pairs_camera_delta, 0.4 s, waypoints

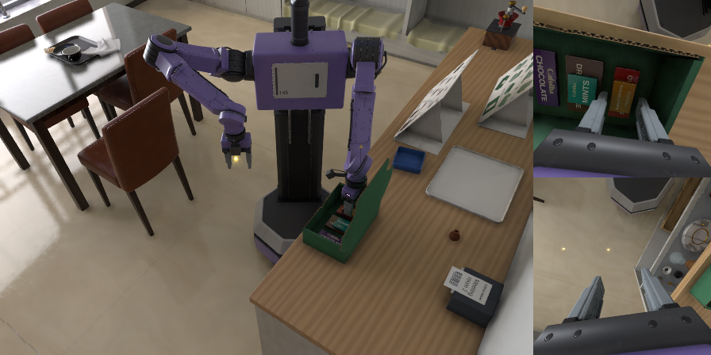R -94 -48 1451, 6 71 71, 100 -1 -8, 59. L 299 104 1462, 5 71 71, 58 -60 55, 46. Base. Camera 1174, -6 -70 -71

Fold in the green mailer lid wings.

R: position x=+0 y=+0 z=+0 | L: position x=-1 y=-62 z=-41 rotation rx=+0.8 ry=+12.1 rz=+12.2 grip=+3 | base forward=+0 left=+0 turn_left=+0.0
